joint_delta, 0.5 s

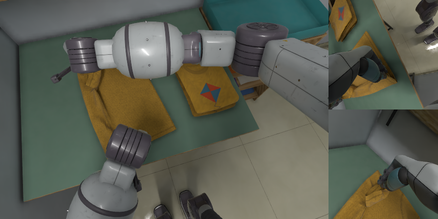R joints 66 17 -80 89 16 -71 69, 727 127 99, 13 -1 -99, 98 14 13, 0, tips 18 53 153, 35 56 153, 6 65 155. L joints 9 23 -38 131 4 -101 -45, 382 111 47, 26 60 -76, -21 80 56, 0, tips 19 -50 153, 30 -63 155, 6 -58 153. Torso joints 554. Base. Camera 212 43 721, 34 -17 -93, -42 -91 2

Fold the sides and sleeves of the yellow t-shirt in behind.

R533509478514525568420501t506526489i494489495m501490495 L485508562523571508510500t505473489i499521491m500506497 B500500500
